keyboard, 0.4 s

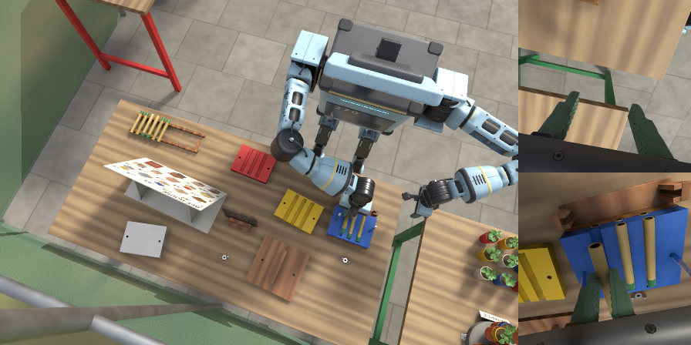R 307 1422 326, -7 98 -18, 94 0 -35, 14. L 573 1426 350, -1 100 0, 34 1 94, 62. Base. Camera 1540, -3 94 33, 100 3 0

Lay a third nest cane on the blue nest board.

R> f3 x14
